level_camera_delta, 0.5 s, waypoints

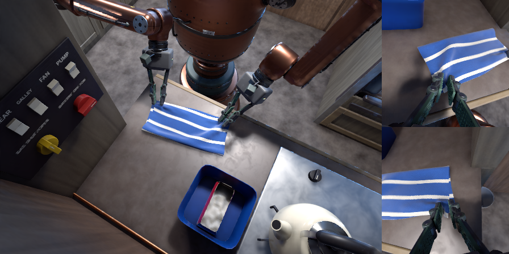R -121 729 447, -8 83 -56, -99 0 14, 18. L 125 728 360, -51 78 -35, -57 0 82, 13. Camera 758, 0 91 41, 100 0 0

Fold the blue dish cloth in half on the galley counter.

R489491502500500500514 L506491491500499500519
